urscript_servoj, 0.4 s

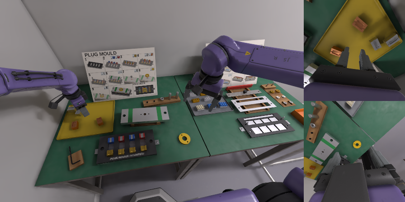R joints 151 58 44 118 87 104 -125, 420 -255 221, 0 0 -100, -65 -76 0, 94. L joints 133 15 11 83 -7 -62 -29, 573 275 75, -1 1 -100, 84 55 0, 33. Torso joints 682. Base. Camera 128 -13 596, 66 -11 -74, -17 -99 0
servoj([2.6432, 1.0100, 0.7678, 2.0647, 1.5165, 1.8112, -2.1903]) # right
rq_move(0) # right
servoj([2.3153, 0.2587, 0.1877, 1.4560, -0.1193, -1.0827, -0.5007]) # left
rq_move(164) # left
set_torso([0.682])
set_base([0.000, 0.000, 0.0000])

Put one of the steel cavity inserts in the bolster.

servoj([2.1825, 0.2197, 0.0538, 1.1760, 0.1213, -1.1878, -0.0248]) # left
set_base([0.000, 0.000, -0.0004])
